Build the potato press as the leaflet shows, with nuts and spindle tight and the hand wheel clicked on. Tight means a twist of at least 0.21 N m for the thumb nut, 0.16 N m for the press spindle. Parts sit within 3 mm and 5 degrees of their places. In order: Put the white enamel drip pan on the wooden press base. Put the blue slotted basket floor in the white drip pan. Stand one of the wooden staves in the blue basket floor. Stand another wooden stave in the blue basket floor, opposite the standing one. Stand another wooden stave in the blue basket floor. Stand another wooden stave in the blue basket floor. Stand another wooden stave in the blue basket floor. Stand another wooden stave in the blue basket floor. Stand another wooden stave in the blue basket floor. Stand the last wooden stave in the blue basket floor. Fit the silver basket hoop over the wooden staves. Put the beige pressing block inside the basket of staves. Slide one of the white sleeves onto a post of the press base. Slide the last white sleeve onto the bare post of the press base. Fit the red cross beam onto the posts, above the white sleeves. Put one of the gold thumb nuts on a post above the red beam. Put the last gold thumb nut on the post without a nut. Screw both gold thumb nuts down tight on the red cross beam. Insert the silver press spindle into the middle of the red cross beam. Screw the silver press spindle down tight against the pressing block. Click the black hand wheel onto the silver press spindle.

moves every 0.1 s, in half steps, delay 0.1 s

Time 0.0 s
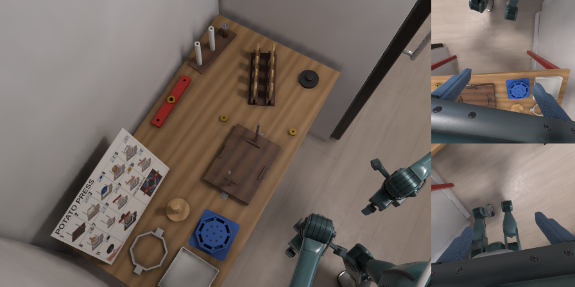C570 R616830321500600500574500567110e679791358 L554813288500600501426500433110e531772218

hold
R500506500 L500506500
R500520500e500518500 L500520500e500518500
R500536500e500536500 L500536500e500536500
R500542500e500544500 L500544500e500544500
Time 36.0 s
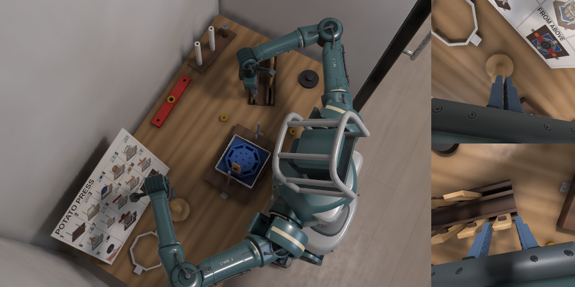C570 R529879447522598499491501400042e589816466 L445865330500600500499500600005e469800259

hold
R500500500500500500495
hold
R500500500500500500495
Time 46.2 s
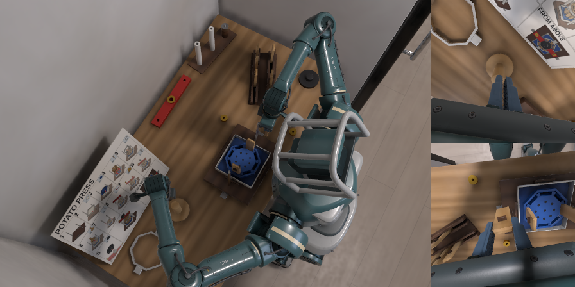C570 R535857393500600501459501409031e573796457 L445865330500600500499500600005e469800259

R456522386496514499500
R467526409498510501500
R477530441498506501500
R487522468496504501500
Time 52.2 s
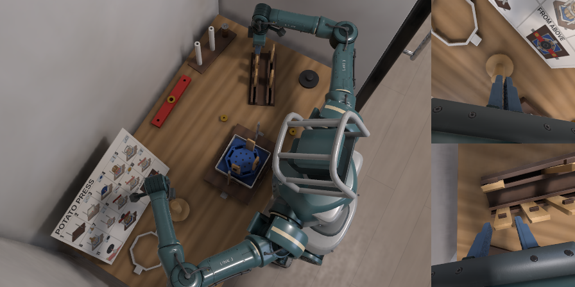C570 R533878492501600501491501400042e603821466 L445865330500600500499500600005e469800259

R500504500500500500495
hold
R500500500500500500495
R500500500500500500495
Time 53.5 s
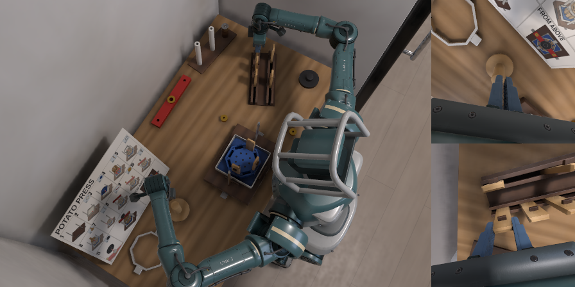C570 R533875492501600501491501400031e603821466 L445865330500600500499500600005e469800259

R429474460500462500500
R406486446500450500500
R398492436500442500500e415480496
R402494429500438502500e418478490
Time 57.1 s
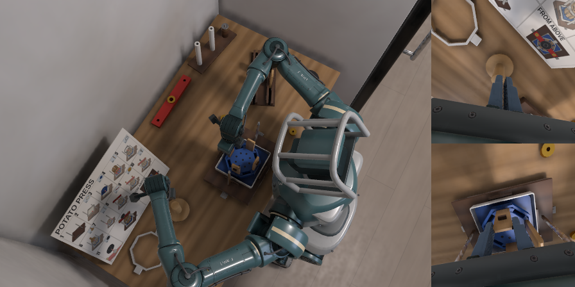C570 R502872380500600501551499586037e540812445 L445866330500600500499500600005e469800259

hold
R500488500
R500470500
R501458504500502500495
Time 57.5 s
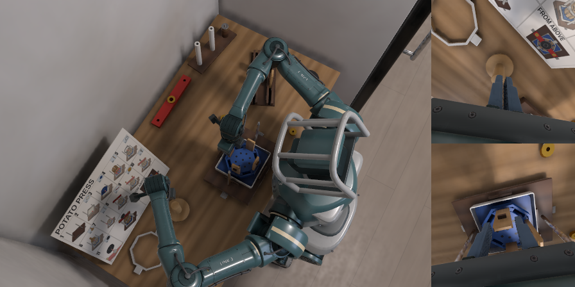C570 R502870380500600501551499586042e540812445 L445866330500600500499500600005e469800259

R507452512500504500500e517468504
R518464535500514500495
R537488567500526500500
R548504590500534500495
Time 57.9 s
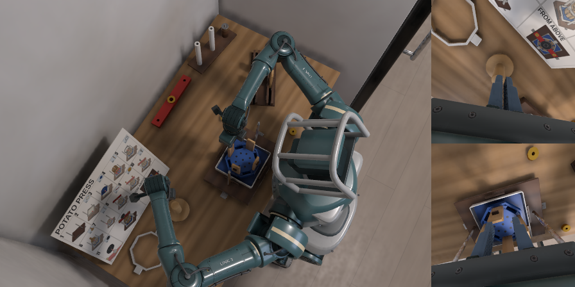C570 R505862385500600501558499581033e545807447 L445866330500600500499500600005e469800259

R552508597500538500500
R553508595500540500496
R552508597500540500500e613516544
R554508598500540498500e613518534
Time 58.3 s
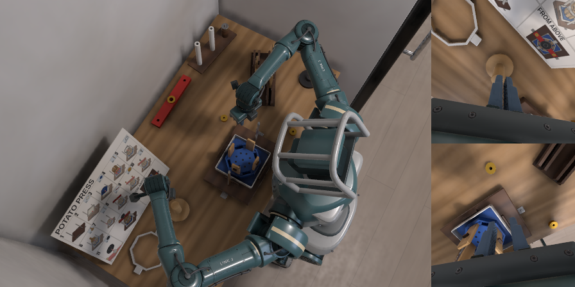C570 R517863407500600500579500561024e566810460 L445865330500600500499500600005e469800259

R552508597500538498500e612520523
R552508597500538500500
R552506597502538500500
R552506597502540499500
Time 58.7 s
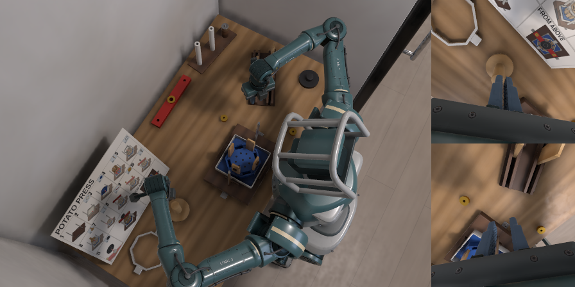C570 R529865428500600500594500535024e591815466 L445866330500600500499500600005e469800259

R552508597500540500500
R550508597500538500500
R551506595500538500500
R542512580500532500500
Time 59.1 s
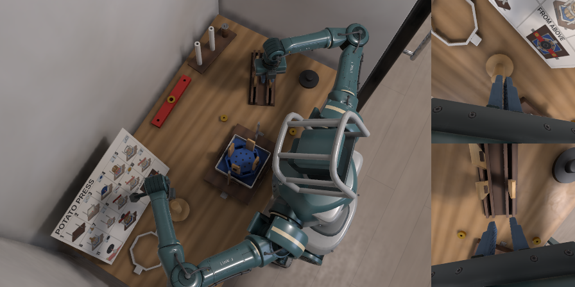C570 R541867450500600499600500506024e612822464 L445865330500600500499500600005e469800259

R527522556502522499500
R515520530502512499500
R505510512
hold
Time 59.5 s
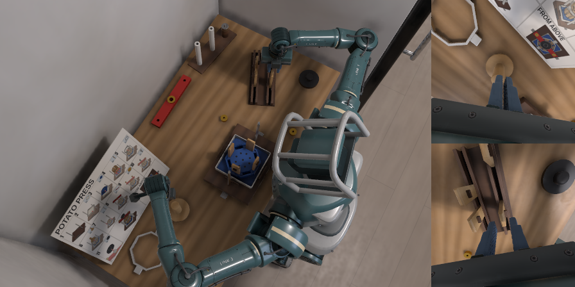C570 R547870461500600500600500491024e621825461 L445866330500600500499500600005e469800259

hold
hold
R497514497
R495532497
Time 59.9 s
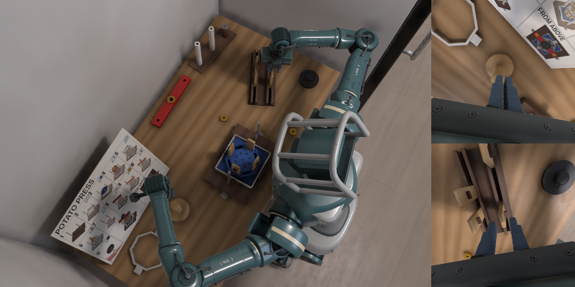C570 R546871461500600500600500491024e621825461 L445865330500600500499500600005e469800259

R497540497
R498538500
R500524500
R500508500500500500495
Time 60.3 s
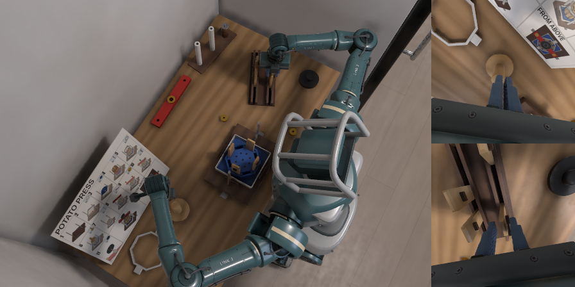C570 R546879460501600500600499491024e621826461 L445865330500600500499500600005e469800259

hold
R500498500500500500495
hold
R500500500500500500495
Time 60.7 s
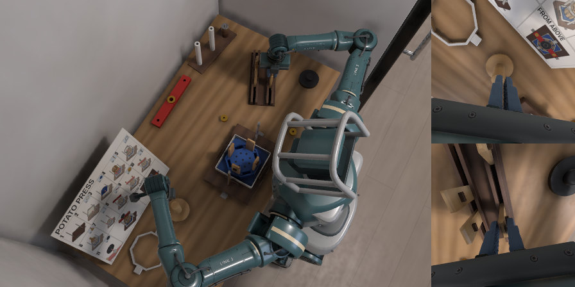C570 R546879460501600500600499491016e621826461 L445865330500600500499500600005e469800259

hold
R500500500500500500497
hold
R500500500500500500497
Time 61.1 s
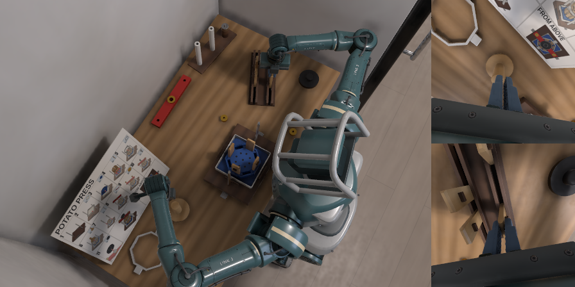C570 R546879460501600500600499491008e621826461 L445865330500600500499500600005e469800259

hold
R500496500
R500480500
R501462496
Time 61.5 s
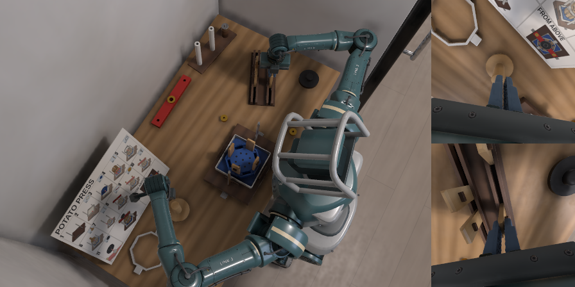C570 R546878460501600500600499491008e621826461 L445865330500600500499500600005e469800259

R503450480500498500500
R506448458500494498500
R510452426500492498500
R512456402500490500500
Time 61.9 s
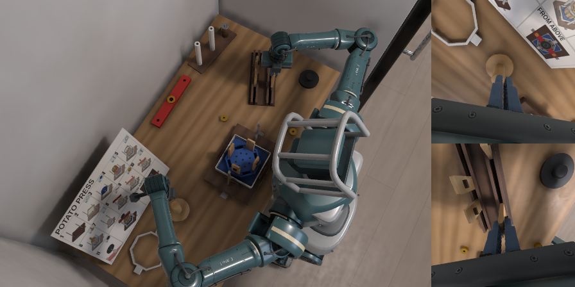C570 R547867454501600500600499494008e620825461 L445865330500600500499500600005e469800259

R512458392500488500500e478476505
R509458389500488500500
R502458389500488500500
R494460389499488498500
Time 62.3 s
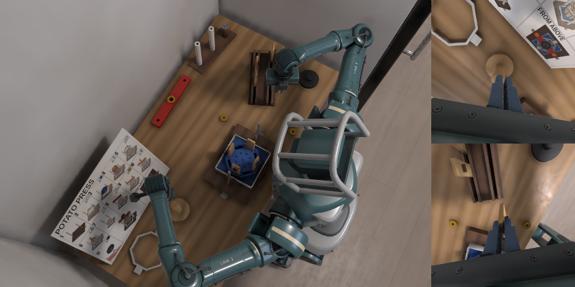C570 R548858430500600501600500502008e615820463 L445865330500600500499500600005e469800259

R483458391499488498500
R474456395498488500500e392426494
R464456396498488500500e385420480
R453458398498488500500e377424466
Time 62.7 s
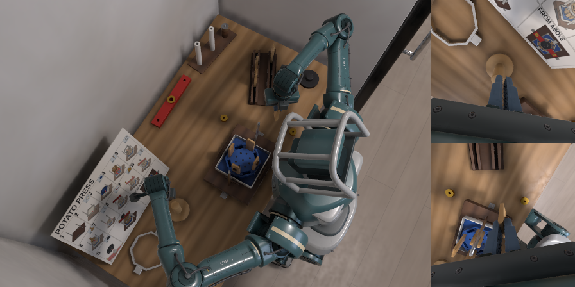C570 R544848407500600502599500512008e595807464 L445866330500600500499500600005e469800259

R444464400496488499500e380432452
R440478401496488501500
R445508413498490501500
R455540429498492501500
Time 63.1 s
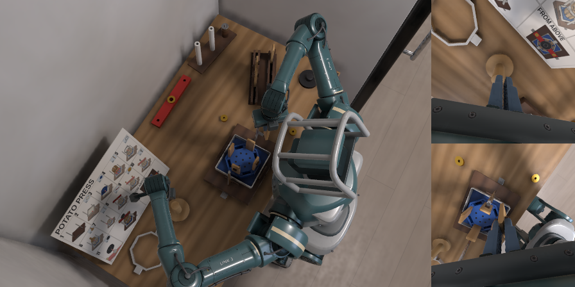C570 R532842385500600501598500521008e568792454 L445865330500600500499500600005e469800259

R468566453498494501500
R480578472e454522485
R491578487e469524492
R497564495
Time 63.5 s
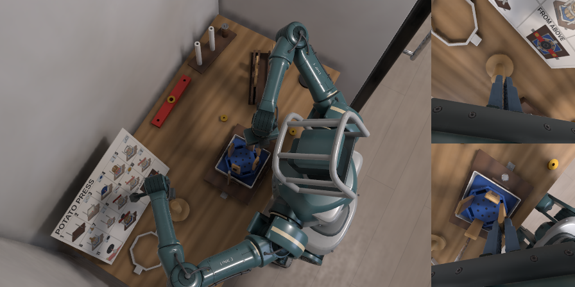C570 R527857376500600501597500524008e553793447 L445866330500600500499500600005e469800259

R498536500
R500512500
hold
hold
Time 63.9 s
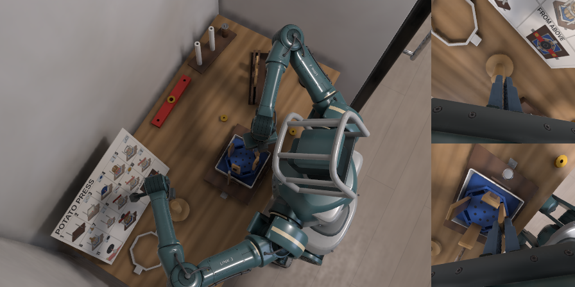C570 R527864376500600500597500524008e550797447 L445865330500600500499500600005e469800259

R498508501498498500500
R498518501
R498524500
R500524498
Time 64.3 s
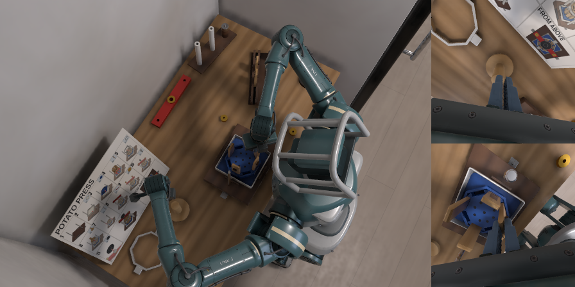C570 R526866376500600499597500525008e550798447 L445865330500600500499500600005e469800259

R500524498
R500522498
R500514498
hold
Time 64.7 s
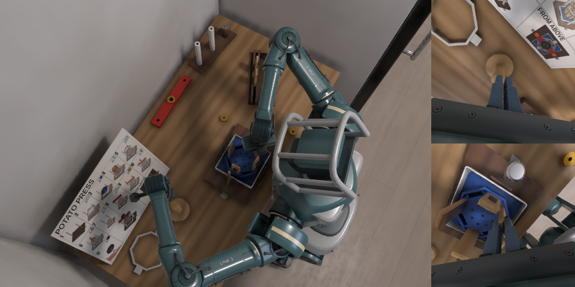C570 R526871376500600500597500525008e548801447 L445865330500600500499500600005e469800259

hold
R500504500500500500511
hold
hold
hold
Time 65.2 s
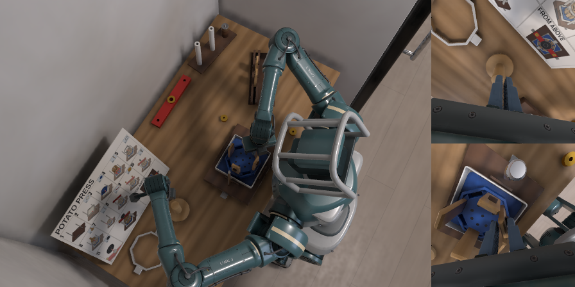C570 R526872376500600500597500525019e547801447 L445866330500600500499500600005e469800259

R502496500
R500478500
R498460501500500500505
R485456511500502500500
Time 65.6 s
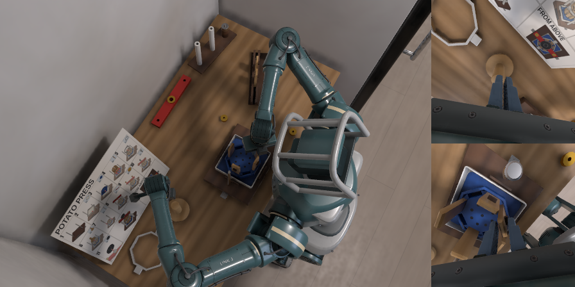C570 R526870376500600500597500525019e548800447 L445866330500600500499500600005e469800259

R467462525e522488510
R439478547498504500500e523502516
R418494564498508500500
R415504580500510500500
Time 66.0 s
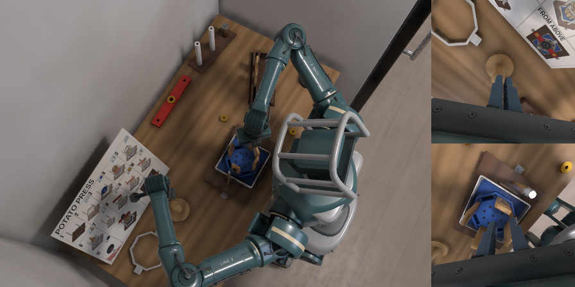C570 R519862382500600499597500523024e553798449 L445865330500600500499500600005e469800259

R427506589502510500500
R456508603502510500500
R487508612500512502500e563518538
R520508614500514502500
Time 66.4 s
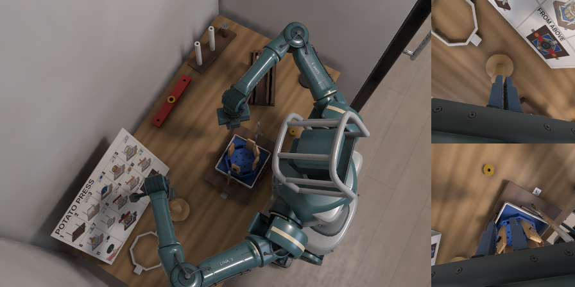C570 R504863401501600500599499515024e558804455 L445866330500600500499500600005e469800259

R541506611502514500500
R552508607502512500500
R553508604502512500500
R555506604502512500500e593522515
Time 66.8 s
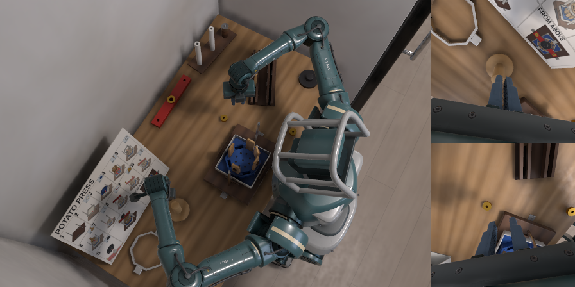C570 R512865426500600499600500505024e578809463 L445866330500600500499500600005e469800259

R554506606500512500500e591520508
R552506605500512500500
R550508601502512499500
R539518575502508499500
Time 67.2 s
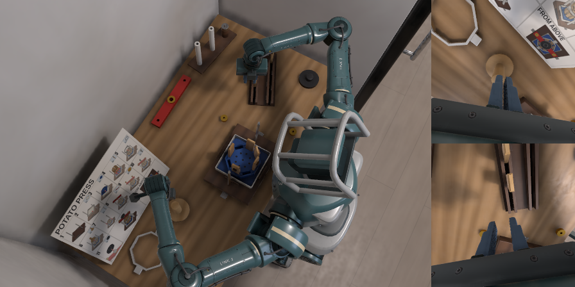C570 R524866450500600499600500496024e598815465 L445865330500600500499500600005e469800259

R525524549500506500500
R512516526
hold
hold
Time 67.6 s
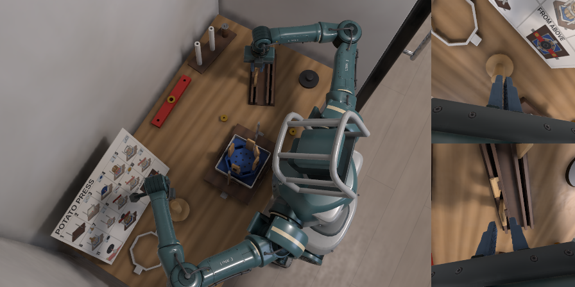C570 R530870462500600499600500491024e606819465 L445865330500600500499500600005e469800259

hold
hold
R498516500502500499500
R498534500
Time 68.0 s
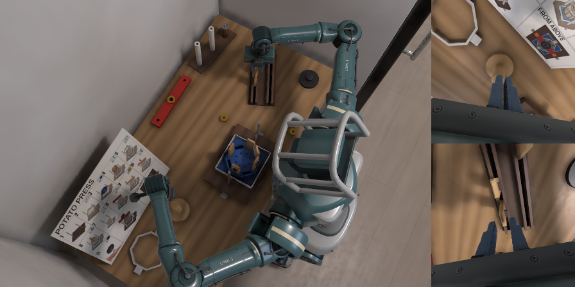C570 R530870462500600500600500491024e606819465 L445865330500600500499500600005e469800259

R498544500
R500540500
R500524500
R500508500500500500495
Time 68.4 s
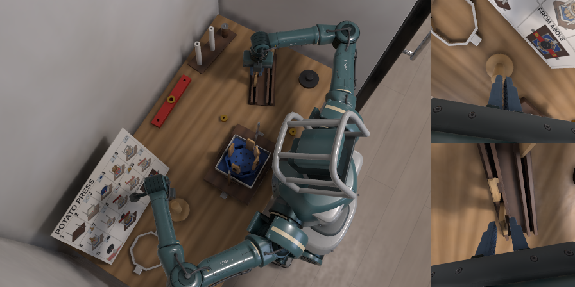C570 R530878462501600501600499491024e605821465 L445865330500600500499500600005e469800259

hold
R500500500500500500495
R500498500500500500495
R500498500500500500495
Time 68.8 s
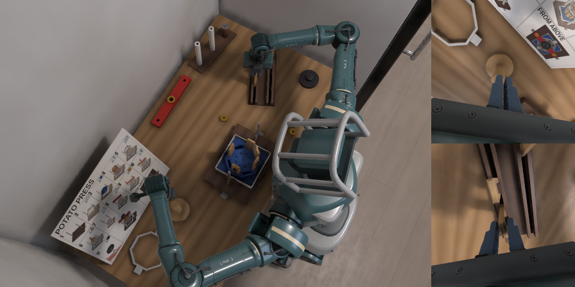C570 R530879462501600501600499491016e605821465 L445865330500600500499500600005e469800259

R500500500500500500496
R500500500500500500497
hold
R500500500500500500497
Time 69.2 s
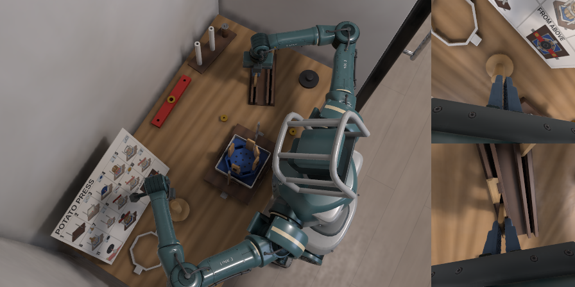C570 R530879462501600501600499491008e605821465 L445865330500600500499500600005e469800259

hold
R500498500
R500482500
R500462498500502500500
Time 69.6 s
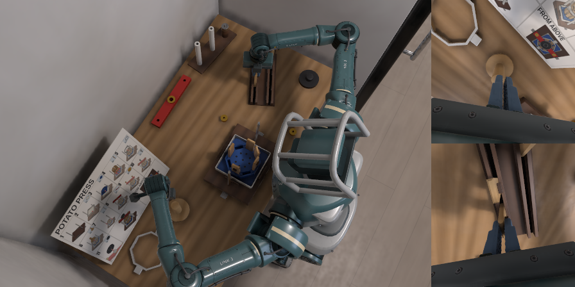C570 R530879462501600501600499491008e605821465 L445865330500600500499500600005e469800259

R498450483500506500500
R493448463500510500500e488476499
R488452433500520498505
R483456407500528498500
